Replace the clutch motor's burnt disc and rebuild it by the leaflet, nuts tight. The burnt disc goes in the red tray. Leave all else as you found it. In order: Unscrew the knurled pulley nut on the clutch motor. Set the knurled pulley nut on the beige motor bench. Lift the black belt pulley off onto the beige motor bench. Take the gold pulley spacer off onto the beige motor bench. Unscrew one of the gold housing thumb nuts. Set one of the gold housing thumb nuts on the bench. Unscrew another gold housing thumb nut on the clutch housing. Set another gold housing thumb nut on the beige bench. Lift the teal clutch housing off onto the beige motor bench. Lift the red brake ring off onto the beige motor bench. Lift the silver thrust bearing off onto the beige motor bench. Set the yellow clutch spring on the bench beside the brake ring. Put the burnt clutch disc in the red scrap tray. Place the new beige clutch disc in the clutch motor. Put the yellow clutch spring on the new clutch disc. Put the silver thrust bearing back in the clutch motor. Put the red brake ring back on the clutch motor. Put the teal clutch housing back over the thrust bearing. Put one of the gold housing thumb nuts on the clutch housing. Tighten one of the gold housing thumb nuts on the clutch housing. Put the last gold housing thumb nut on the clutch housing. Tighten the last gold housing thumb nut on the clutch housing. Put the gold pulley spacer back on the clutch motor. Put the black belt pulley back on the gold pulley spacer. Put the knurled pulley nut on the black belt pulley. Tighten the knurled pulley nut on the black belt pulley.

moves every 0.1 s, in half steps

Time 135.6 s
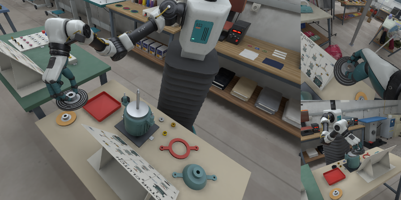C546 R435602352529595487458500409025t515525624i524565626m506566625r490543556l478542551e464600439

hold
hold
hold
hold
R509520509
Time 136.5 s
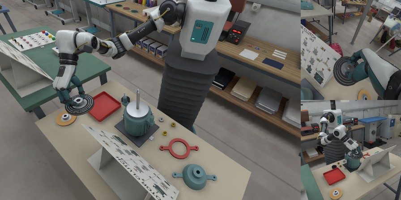C546 R438616357529595487459500409026t515524624i523565626m507565626r490543556l478542551e463605453

R529628563500482500500
R526628569500480500500
R523626574500480500500
R519622584500480500500
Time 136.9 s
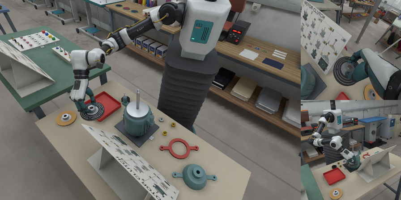C546 R443641369530595491470500405026t515524624i523565626m507565626r490543556l478542551e460604474

R514616591498478498500
R507606598498478498500
R498596605500478500500
R491578610500480500500
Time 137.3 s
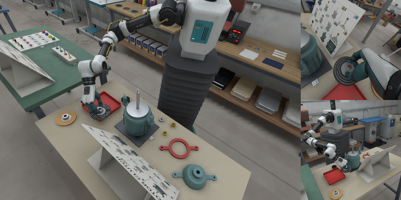C546 R445662388532594495484500401026t515524624i523565626m507565626r490543556l478542551e458595487

R483558611500482500500
R479536598500486500500
R479516580t501523493i499488496m499490495
R482502566502496500500
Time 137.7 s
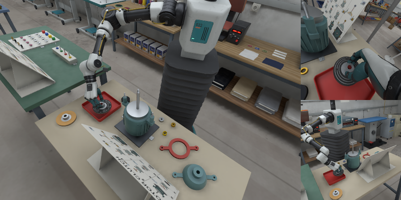C546 R441671406532595497493499400026t515524624i523565626m507565626r490543556l478542551e452577489

R481496556
R485498544
R489502531500498498500
R497502518
